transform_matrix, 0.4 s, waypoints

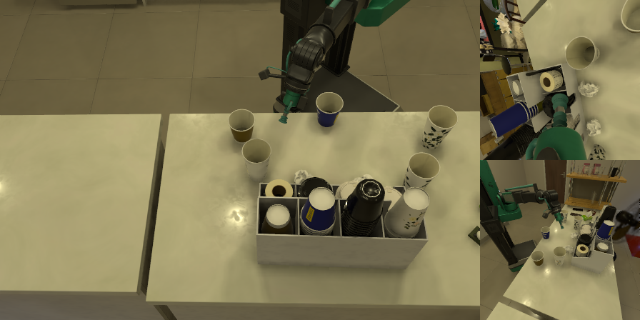R 317 -806 276, 13 -58 -81, -59 61 -53, 40. Camera 826 -1383 1337, -40 33 -85, 69 72 -5
matrix: -0.797 -0.589 0.132 0.317 -0.545 0.609 -0.576 -0.806 0.258 -0.531 -0.807 0.276; gripper: 0.040

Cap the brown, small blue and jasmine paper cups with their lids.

matrix: -0.866 -0.486 0.118 0.480 -0.500 0.841 -0.209 -0.783 0.002 -0.240 -0.971 0.255
